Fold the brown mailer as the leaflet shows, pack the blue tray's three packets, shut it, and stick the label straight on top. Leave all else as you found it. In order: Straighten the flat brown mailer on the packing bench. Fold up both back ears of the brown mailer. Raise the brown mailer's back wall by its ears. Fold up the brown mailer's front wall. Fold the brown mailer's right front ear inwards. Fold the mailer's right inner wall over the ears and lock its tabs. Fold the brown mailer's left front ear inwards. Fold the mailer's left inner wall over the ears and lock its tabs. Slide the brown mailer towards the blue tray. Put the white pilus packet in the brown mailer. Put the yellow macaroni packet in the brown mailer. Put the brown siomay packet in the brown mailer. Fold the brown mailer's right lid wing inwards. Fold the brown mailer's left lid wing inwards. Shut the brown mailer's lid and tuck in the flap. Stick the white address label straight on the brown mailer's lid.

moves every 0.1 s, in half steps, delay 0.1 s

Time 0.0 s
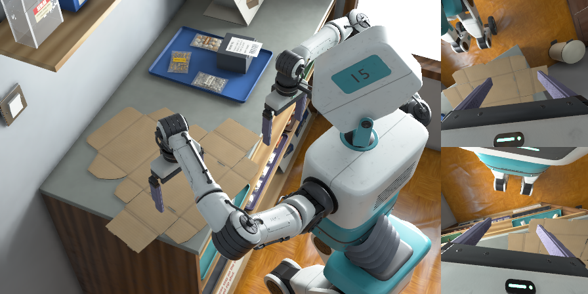C551 R543835539500600500427500432128e596780592 L469828477500600500427500432128e504774413

hold
B498500505
B494500518
B488500535
L501500496 B483499550
B480499560
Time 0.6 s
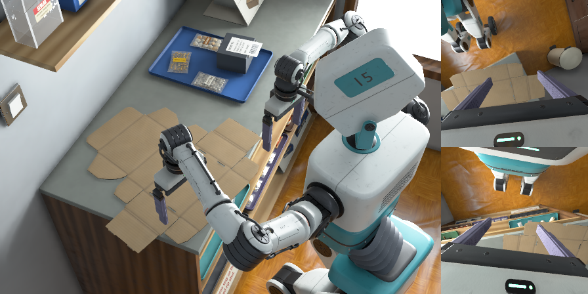C551 R542835532500600500432500427128e592780589 L472828465500600500432500427128e511774406

R500500498 B479499564
L500500498 B480499563
B482499556
B485499544
R500500502 B490499528
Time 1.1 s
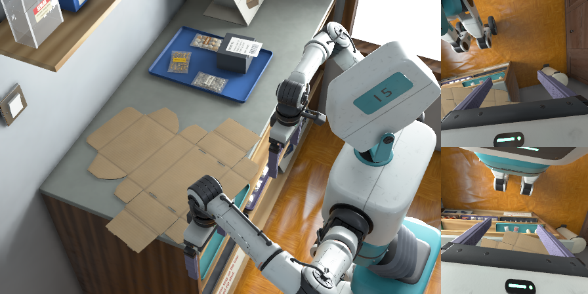C551 R542835510500600500451500413128e577780577 L490828429500600500451500413128e541775380

L499500504 B496500512
R499500504 L497500506
hold
hold
hold
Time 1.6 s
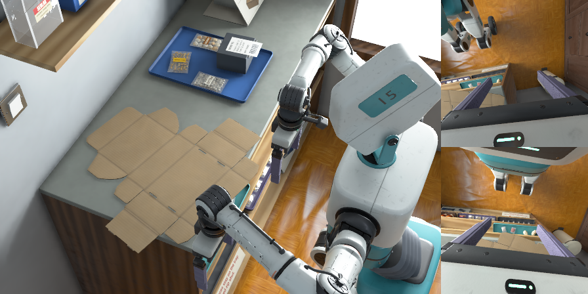C551 R542835508500600500454500411128e575780574 L493828424500600500454500411128e548774375

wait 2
R500496500 L500496500
R500486500e500486500 L500486500e500486500
R500474500e500472500 L500474500e500472500
R500462500e500462500 L500462500e500462500
R500452500e500458498 L500452500e500458502
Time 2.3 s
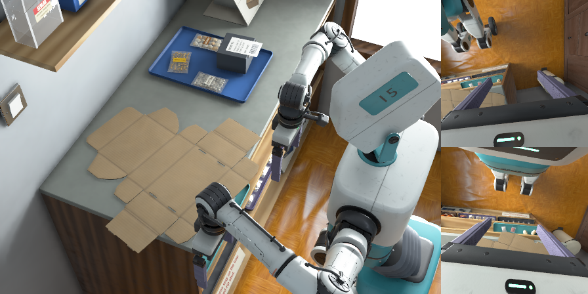C551 R542832507500600500454500411128e575777574 L493825424500600500454500411128e548771375

R500450500e500456498 L500452500e500456502
R500456500e500456498 L500456500e500456500
R500456500e500456500 L500456500e500456500
R500458500e500458500 L500458500e500458500
R500460500e500460500 L500460500e500460500
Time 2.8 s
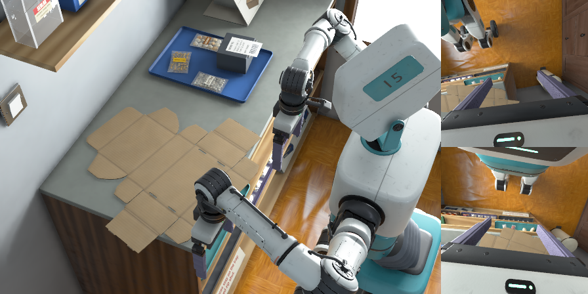C551 R542819507500600500454500411128e575765574 L493812424500600500454500411128e548759376

R500460500e500460500 L500460500e500460500
R500460500e500460500 L500460500e500458500
R500460500e500458500 L500460500e500458500
R500460500e500458500 L500460500e500458500
R500466500e500460502 L500464500e498462498
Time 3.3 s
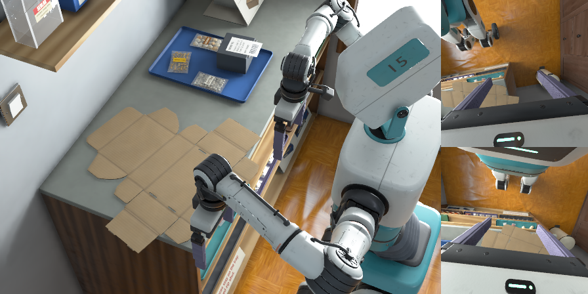C551 R542807507500600500454500411128e575753574 L493800424500600500454500411128e548748376

R500478500e498468502 L500476500e499470496
R500490500
hold
hold
hold
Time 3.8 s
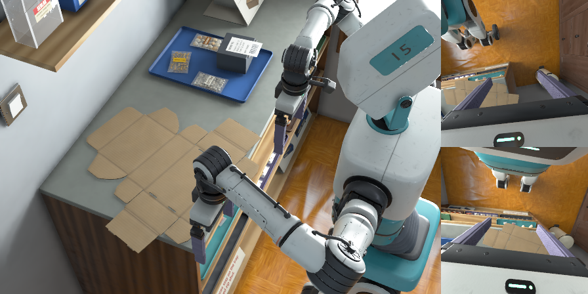C551 R543802507500600500454500411128e575747574 L493795424500600500454500411128e548742375

hold
E498500
E482500
E452501
E418501
E393501
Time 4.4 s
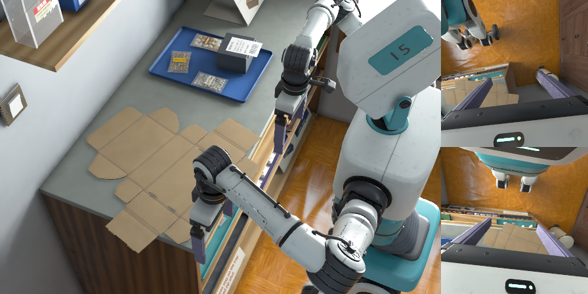C551 R543802507500600500454500411128e575747574 L493795424500600500454500411128e548742375

E384501
E393501
E419501
hold
hold
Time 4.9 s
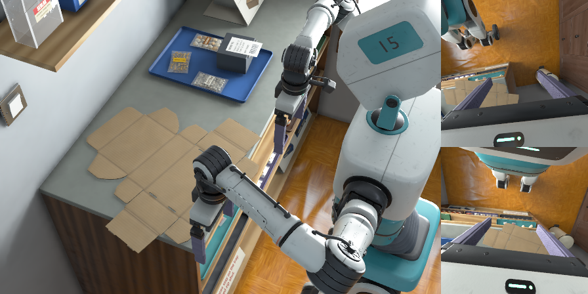C551 R543802507500600500454500411128e575747574 L493795424500600500454500411128e548742375

hold
hold
hold
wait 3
L497502499500502500500
L492504498501504502500
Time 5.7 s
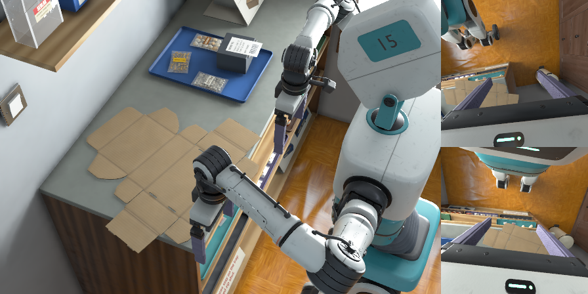C551 R543802507500600500454500411128e575747574 L493795424500600500454500411128e548742375

L485508497501508506500
L479512496502512508500e499508494
L474516495502516508500e498510492
L465520492502518511500e497516490
L458524492502522515500e495522487
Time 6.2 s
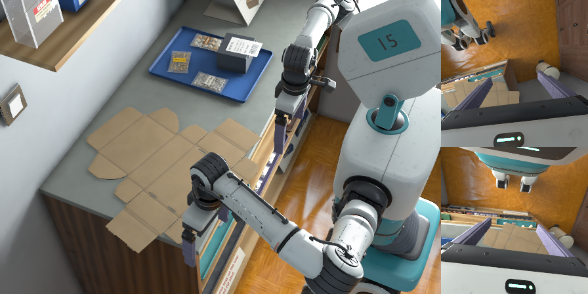C551 R543802507500600500454500411128e575747574 L487798423494600502444499417128e547744374

L453528491500526516500e494524485
L449530493499532519500e494526485
L445532493498536520500e493532483
L440532493495538524500e493536483
L437536495495542526500e493538483
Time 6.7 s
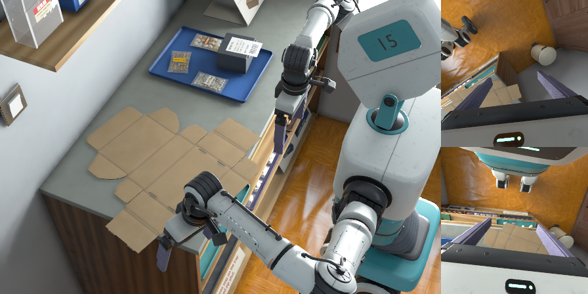C551 R543802507500600500454500411128e575747574 L475806421481598505426489434128e545751370

L434536499493548527500e490542483
L432536503489550529500e488546484
L429536509485554534500e486552485
L428534516483558538500e487552487
L430532523479560540500e487554489
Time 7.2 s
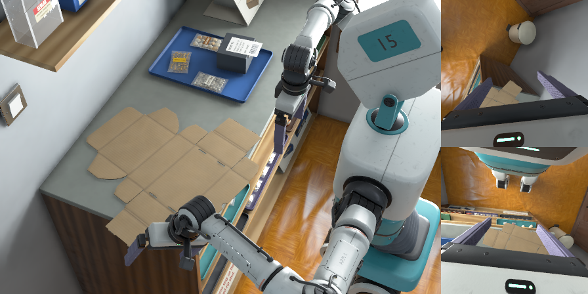C551 R542802507500600500454500411128e575747574 L455817422456589512411459481128e542763366

L429528530474562543500e484556493
L427524538468566549500e484558496
L426516548465568555500e481564499
L428506556461566560500e480564502
L431496561457562565500
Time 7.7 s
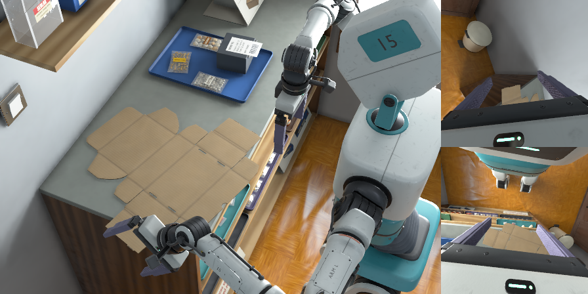C551 R543802507500600500454500411128e575747574 L435823432431568525446429546128e537779364

L438486564455556566500e477558511
L445480565453550567500e475554517
L451472566453544567500e474544520
L459470568454540564500e472536523
L466468573451538563500e470530527
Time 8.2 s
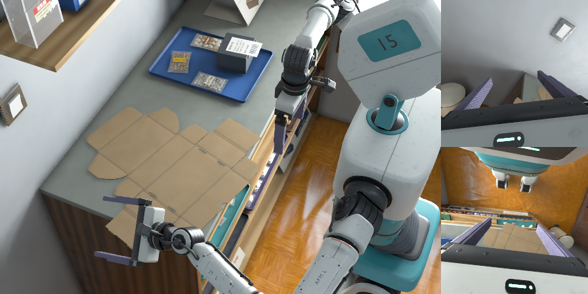C551 R542802507500600500454500411128e575747574 L420819450416534541521450584128e530795368

L479472582451536563500e467528531
L492478593449538563500e466524534
L506486601446540562500e468516533
L518494605444540563500e466510536
L530504610443542561500e465506539
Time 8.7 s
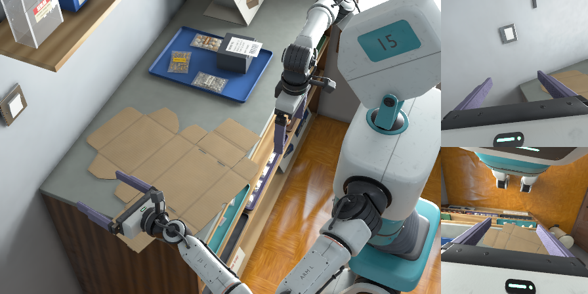C551 R543802507500600500454500411128e575747574 L417813475422510562562520576128e521802377

L540514611440542560500e467500538
L546526605440542560500e466496541
L548538597440544560500e468490540
L550548585439544559500e469484539
L546558570438542557500e473482537
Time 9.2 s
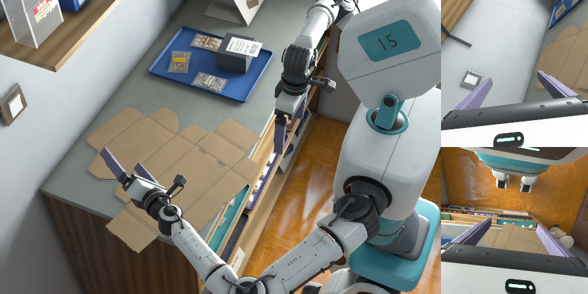C551 R543802507500600500454500411128e575747574 L429820504447513584550585518128e512801388

L539564554437540555500e472476540
L531568537439538554500e478474534
L522566522442538551500e480470533
L511564507442534548500e482472532
L500558496445532544500e485474530
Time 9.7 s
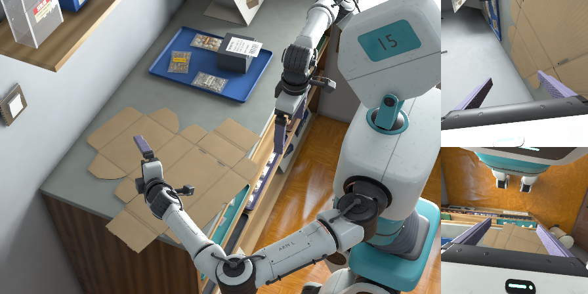C551 R543802507500600500454500411128e575747574 L437836515465538586501592460128e505795398

L491552484448528542500e485470530
L483544475449526539500
L478536471451522536500
L475528469456520533500
L471522466462516529500
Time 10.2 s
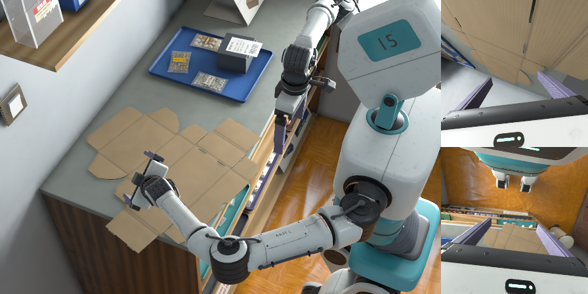C551 R543802508500600500454500411128e575747574 L434850510465565567452549427128e501788406

L472514468466514525500e496476516
L474508471470512520500e496478516
L476502475475508517500e499482510
L481502479480506514500e500486507
L486500485487504510500e498488508
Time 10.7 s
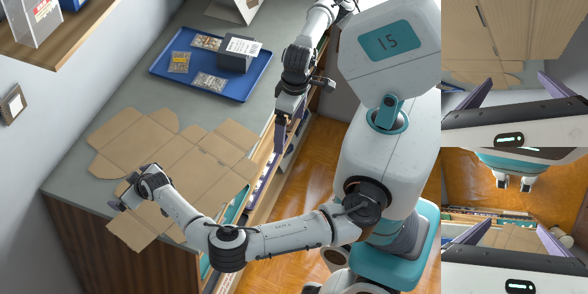C551 R543802508500600500454500411128e575747574 L427853502458574553437518424128e500783410

L492500491491502505500
hold
hold
R485514514498502501481 L498504501500500500460
R469528530498504501468 L497508502500500500460
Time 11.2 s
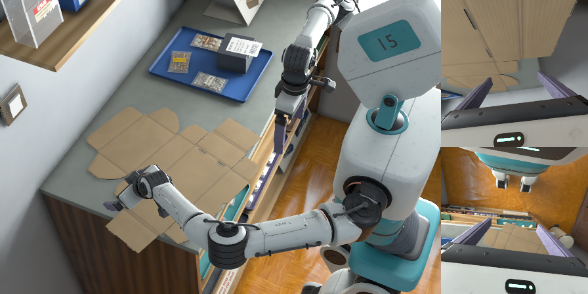C551 R542802508500600500454500411128e575747574 L425853500455575548435509425128e500781411

R455544545498506501500 L494512506502500499460
R444552554497506502470 L494514506502500499460
R439556559495508503500 L494516506500500500460
R438556560496508505488 L492514507500500500460
R437554558498508504500 L494510506500500500466
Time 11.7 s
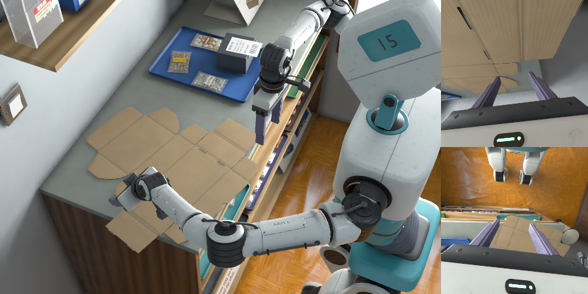C551 R528816521498600496448496415073e574757582 L423857501456575549435510425069e499783413

R438554557498508504490e499534519 L498508504
R439556559498508504500e501532518 L498506501
R439556559498508504493e499534514
R438556557496506505500
R437556558496506505496
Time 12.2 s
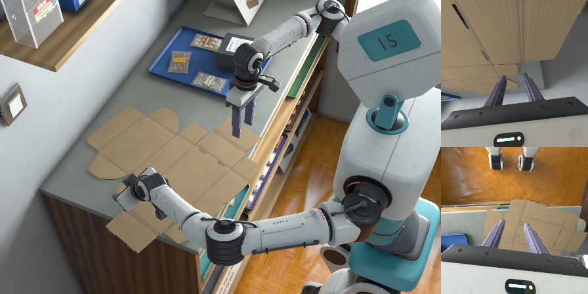C551 R511831538496600493442492419054e574767588 L423858502456575549435510425046e499784414

R438554560498508504500
R439556559499508503500
R438556557498506504500
R438554557498504504496
R438554557499504503500
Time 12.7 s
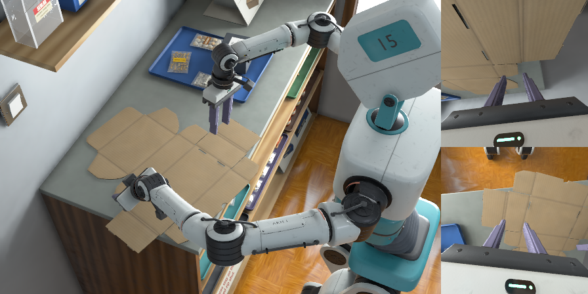C551 R496845552493599491438489423050e570778587 L423858502455575549435510425046e499784414

R439554554499506503500
R448544546
R460532535500502504500
R478516518500502504500
hold
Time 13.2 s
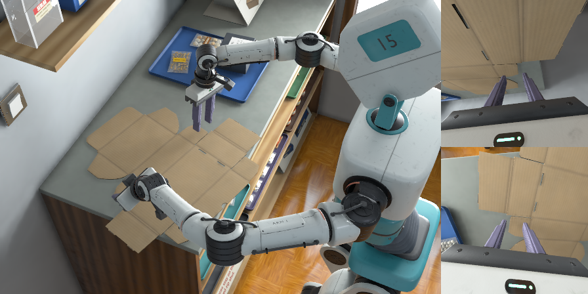C551 R481859567492599489435486425046e562788576 L423858502456575549435510425046e499784414

hold
hold
hold
hold
R500520496 L503518501
R499536491 L510536501
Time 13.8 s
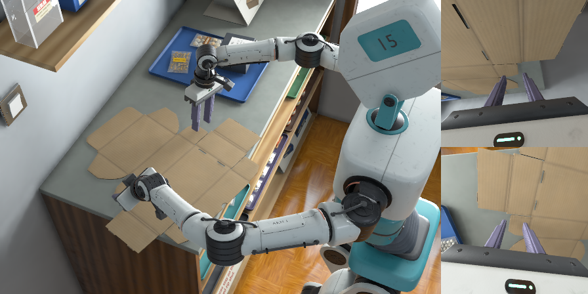C551 R481859567491599490435486425046e562788576 L423858502456575549435510425046e499784414

R504534484 L519534501
R509518481 L527520498499500498500
R515508489500496500500 L533508492493496492500
R515504498500492500500 L541508487486494485500
R519502505501488497500 L549508485482492478500
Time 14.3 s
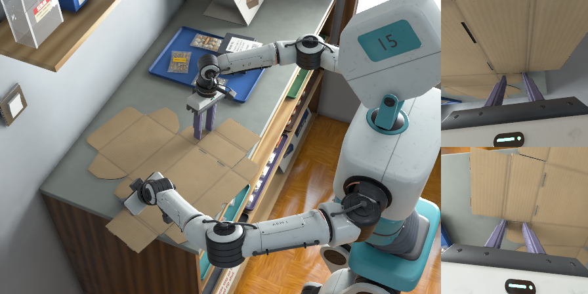C551 R483865563491599490436486425046e563791578 L428864502456577547436510424046e499785414

R523504507501486497500 L555508484481490472500
R524504509502486499500 L560510483479490468500
R524504509503486498500 L563510484479490468500
R524504509502486496500 L564510483481490467500
R525504506501486497500 L564510483481490467500
